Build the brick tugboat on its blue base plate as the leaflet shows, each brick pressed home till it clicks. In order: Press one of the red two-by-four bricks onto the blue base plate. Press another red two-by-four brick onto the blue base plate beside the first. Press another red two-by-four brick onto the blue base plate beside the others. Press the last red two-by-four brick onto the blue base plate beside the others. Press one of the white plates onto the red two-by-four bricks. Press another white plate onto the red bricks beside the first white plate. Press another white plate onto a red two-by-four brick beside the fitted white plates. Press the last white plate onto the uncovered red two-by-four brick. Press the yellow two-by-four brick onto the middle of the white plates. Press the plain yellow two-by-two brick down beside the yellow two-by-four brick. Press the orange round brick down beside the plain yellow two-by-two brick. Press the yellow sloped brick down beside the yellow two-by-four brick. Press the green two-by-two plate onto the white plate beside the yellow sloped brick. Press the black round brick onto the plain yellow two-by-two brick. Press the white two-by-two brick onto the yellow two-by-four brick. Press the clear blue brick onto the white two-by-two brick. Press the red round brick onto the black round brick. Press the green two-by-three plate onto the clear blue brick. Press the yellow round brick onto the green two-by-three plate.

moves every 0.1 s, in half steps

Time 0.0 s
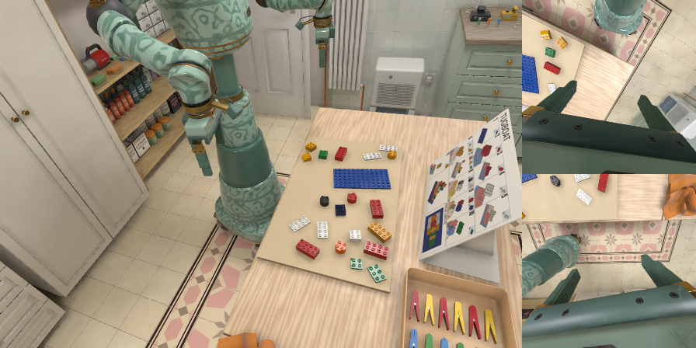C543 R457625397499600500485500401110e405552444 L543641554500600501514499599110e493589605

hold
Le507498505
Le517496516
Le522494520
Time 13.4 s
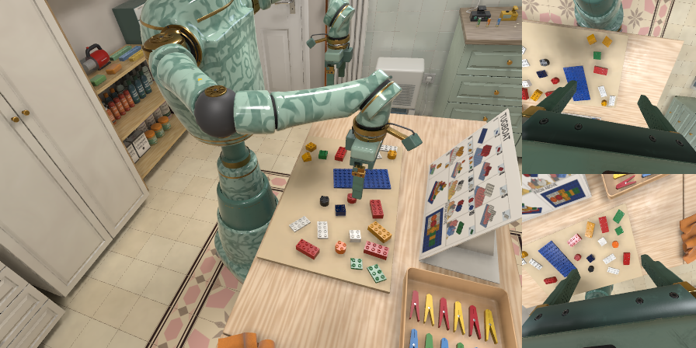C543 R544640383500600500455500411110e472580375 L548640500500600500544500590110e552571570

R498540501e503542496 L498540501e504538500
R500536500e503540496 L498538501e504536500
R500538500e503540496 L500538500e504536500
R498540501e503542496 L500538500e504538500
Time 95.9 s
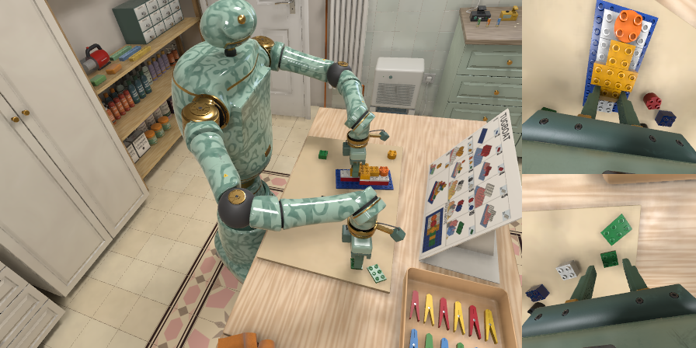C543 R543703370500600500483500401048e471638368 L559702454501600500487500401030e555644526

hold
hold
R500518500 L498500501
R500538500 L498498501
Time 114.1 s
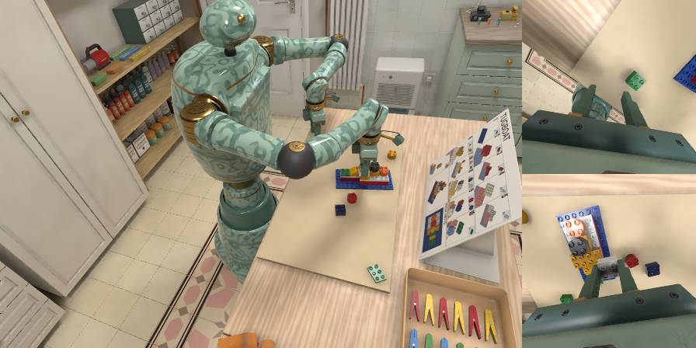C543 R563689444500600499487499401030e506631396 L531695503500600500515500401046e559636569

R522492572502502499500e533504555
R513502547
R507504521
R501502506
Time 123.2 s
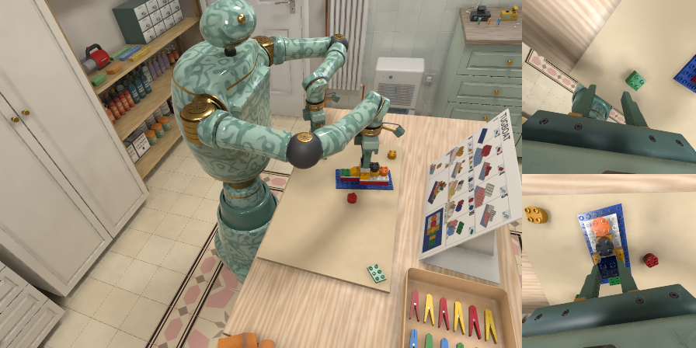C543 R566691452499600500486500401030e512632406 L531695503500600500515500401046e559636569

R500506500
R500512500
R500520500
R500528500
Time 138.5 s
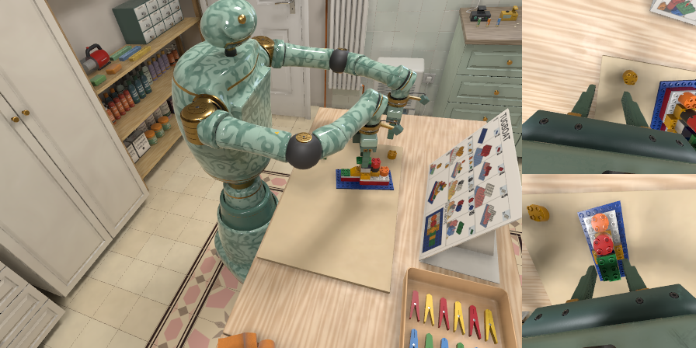C543 R565689452500600500486500401047e511631404 L600693493500600500460500408048e560643553

hold
R498496501 L499500498
R498486501 L500510487
R496472497 L498520474
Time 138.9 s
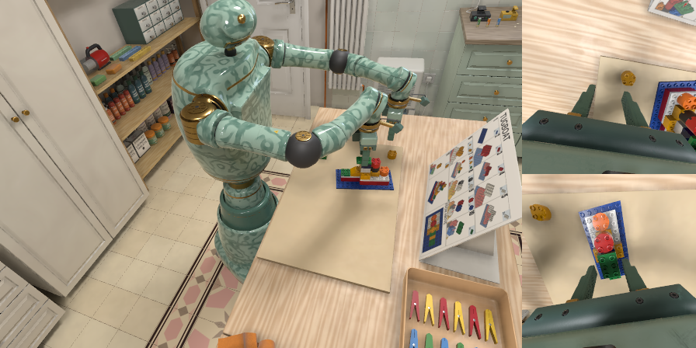C543 R564686453500600500486500401047e511630404 L600694491500600500460500408048e560643551

R483462484 L498528461
R464462469 L499534451
R445480452 L499530455
R435498439 L499522469
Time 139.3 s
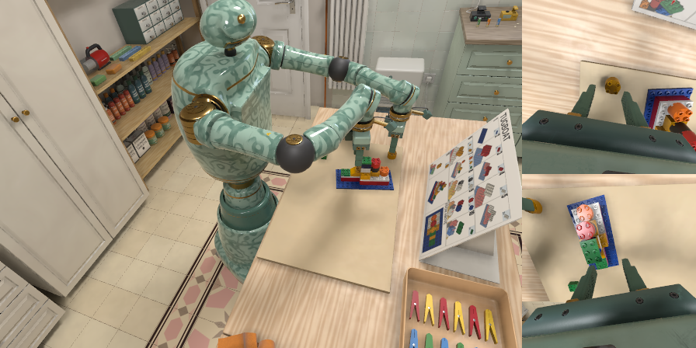C543 R557680446500600500486500401047e506625395 L600700482500600500460500408048e558646541

R431506437 L499512485
R431510437 L498502496
R428512436
R428512436
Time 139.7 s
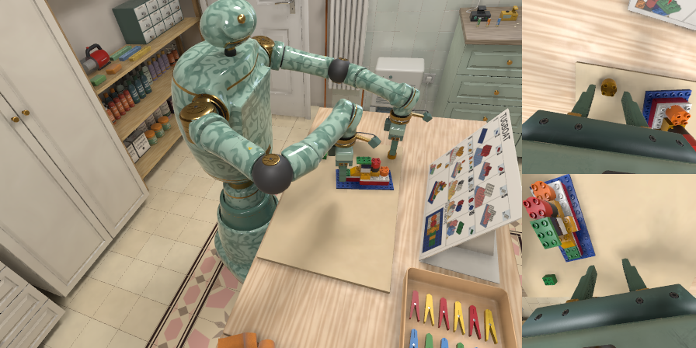C543 R540682430500600500486500401047e492626380 L600702480500600500460500408048e558647539

R431512437
R438514442e429516456
R452518455
R468520474498500501500
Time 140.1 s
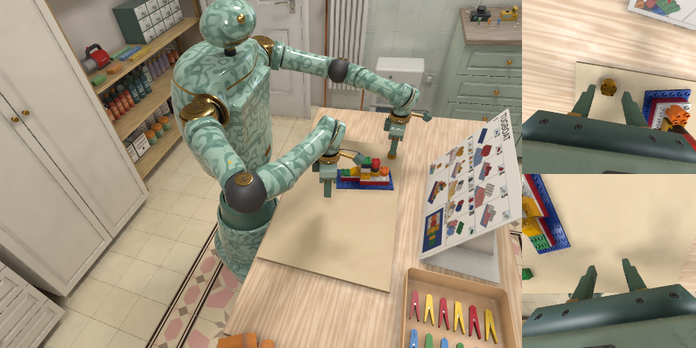C543 R529686419500600500486500401047e477628370 L600702480500600500460500408048e558647539

R485512488
hold
hold
hold
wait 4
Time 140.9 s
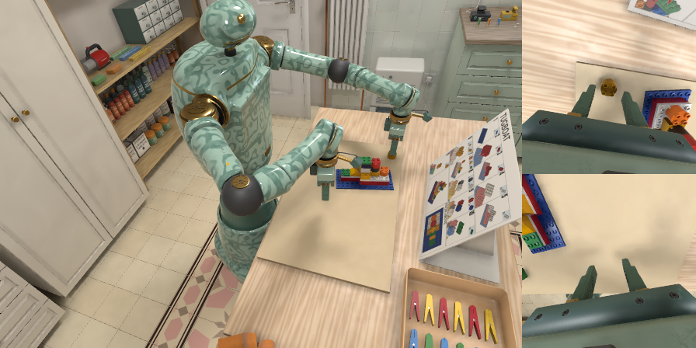C543 R528687418500600500486500401047e475629369 L600702480500600500460500408048e558647539

L498512501
L498524501500498500500
L498528501
L498526501
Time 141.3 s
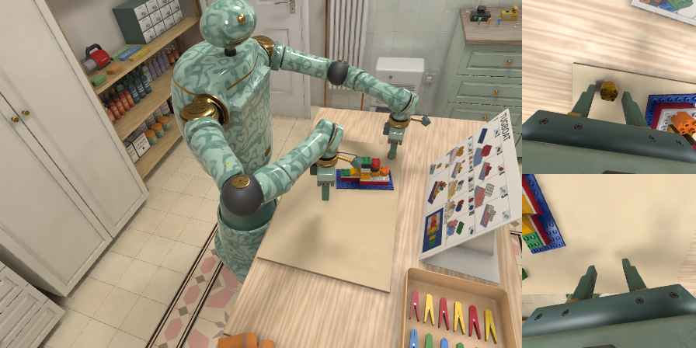C543 R528687418500600500486500401047e475629369 L600707480500600500461500408048e557649539

R497500499 L498518501
L500508500
hold
R500498500
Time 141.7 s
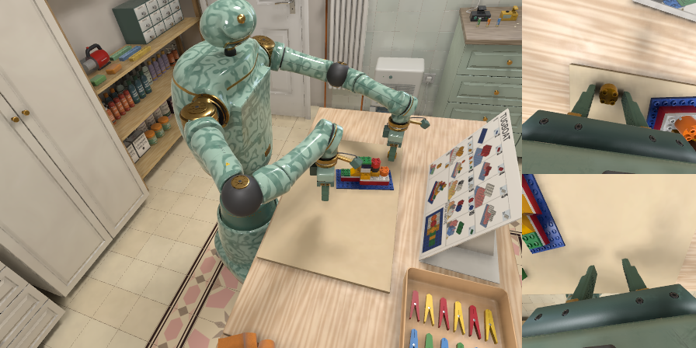C543 R527687418500600500486500401047e474629369 L600709480500600500461500408048e557650538

L499498503500500500460
L499498503500500500460
L500498500500500500461
hold
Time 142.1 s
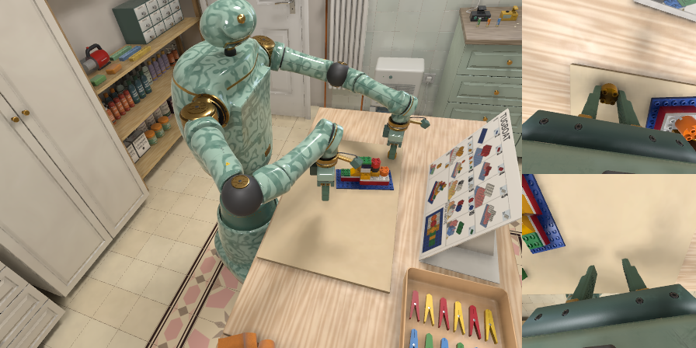C543 R528687418500600500486500401047e475629369 L600709480500600500461500408029e557650538

L497496499
L494476497500498500500
L486452491500496500500
L469436475500492500500
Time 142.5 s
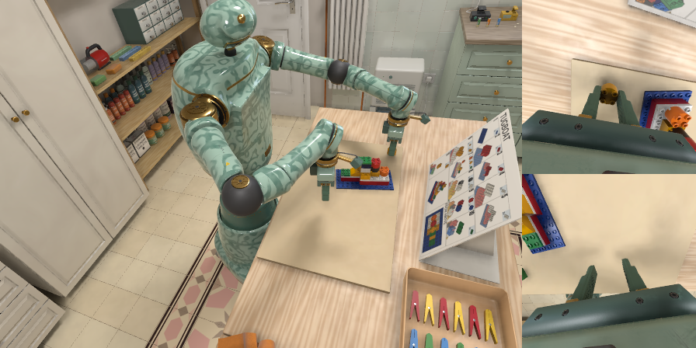C543 R528687418500600500486500401047e475629369 L599703479500600500463500407029e557648539

L452432460500488500500
L443436451500486500500
L436440446501486502500
L435442444501486502500
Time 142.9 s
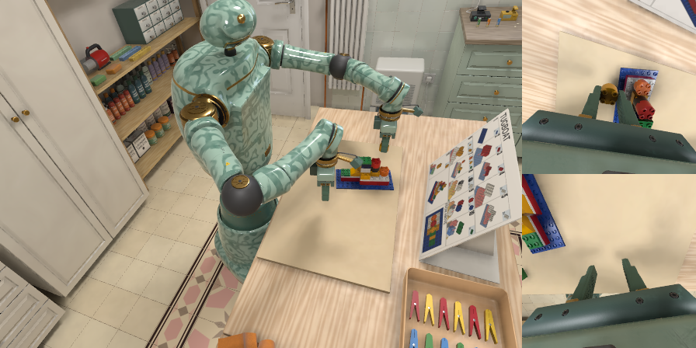C543 R528687418500600500486500401047e475629369 L585688467501600500473500404029e558641535

L435444444500486500500
L433456445500486500500
L436472446501488502500
L450494456501490502500
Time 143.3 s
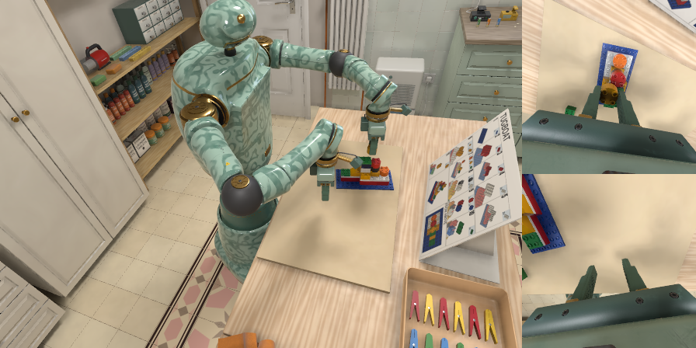C543 R527687418500600500486500401047e475629369 L571680455501600501483501401029e557634526

L467512472500492500500
L485512488
L495504498498500501500
hold
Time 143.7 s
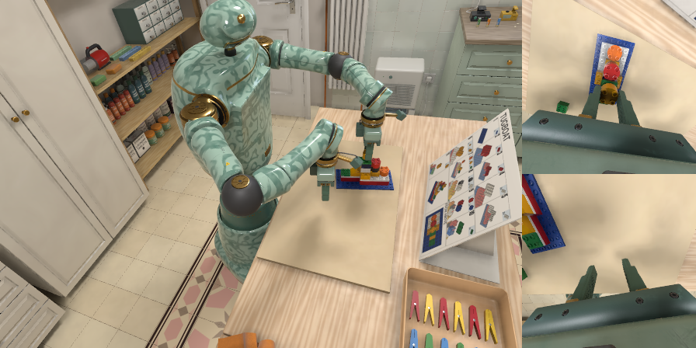C543 R528687418500600500486500401047e475629369 L568682452500600500486500401029e556634523

hold
L496504502
L495508503499498498500
L499508503
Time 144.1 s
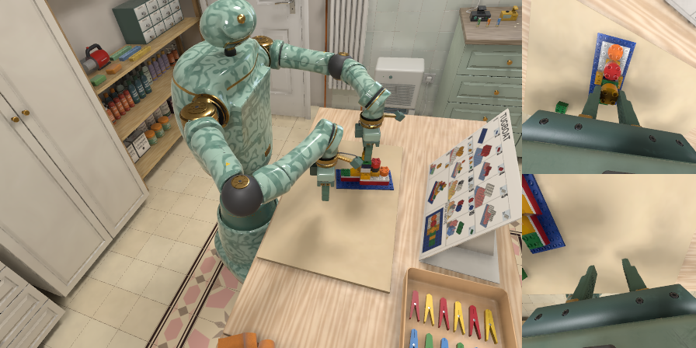C543 R528687418500600500486500401047e475629369 L568683453501600500486500401029e556635523

L501506502
L500504500
L498502501
hold
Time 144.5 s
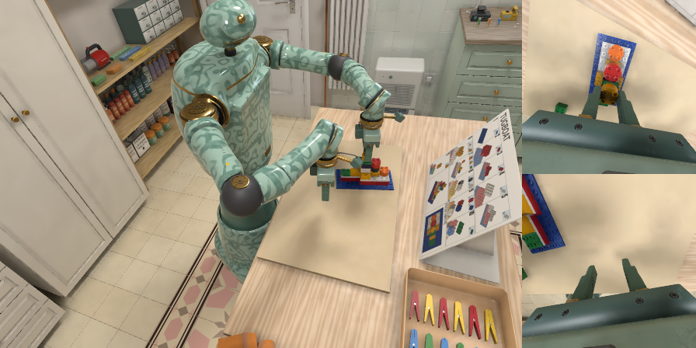C543 R528687418500600500486500401047e475629369 L568684453501600500486500401029e556636524

L497502499
L497506499
L498510501
L500520500501500502500
L500528500
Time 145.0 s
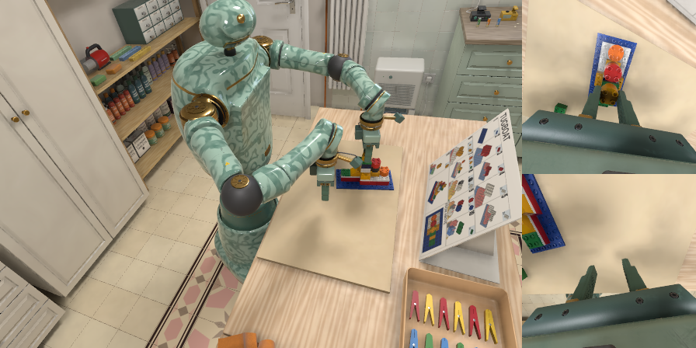C543 R527687418500600500486500401047e475629369 L568685453501600500486500401029e555636523

L500524500
hold
hold
L500512500
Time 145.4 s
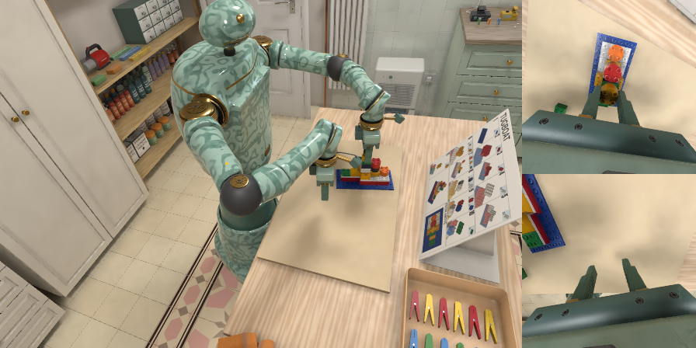C543 R527687418500600500486500401047e475629369 L568685453501600500486500401029e555636523

R502500499 L500500500500500500516
L500498500
hold
hold
